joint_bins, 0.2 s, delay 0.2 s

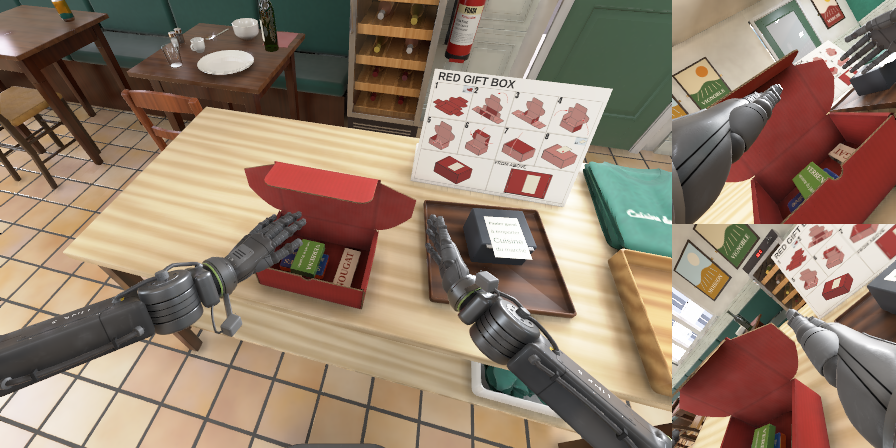R joints -9 44 -25 125 -18 -20 148, 465 -133 956, 48 87 -8, 86 -49 -15, 25, tips 47 87 63, 23 121 81, 4 129 86, -15 122 82, -33 101 75. L joints 28 61 -62 127 -3 -22 67, 446 96 925, 36 -44 -82, -70 46 -55, 25, tips 47 -87 62, 23 -120 81, 3 -128 86, -15 -119 85, -33 -103 71. Torso joints 752. Base. Head 0 50. Camera 128 0 1418, 64 0 -77, 0 -100 0

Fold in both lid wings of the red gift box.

127 128 128 128 128 128 128 80 128 128 128 128 128 128 128 128 128 128 128 128 128 128 128 178 134 76 101 170 168 152 78 128 128 128 128 128 128 128 128 128 128 127 127 128 128 128 128 128 128 128 128 128
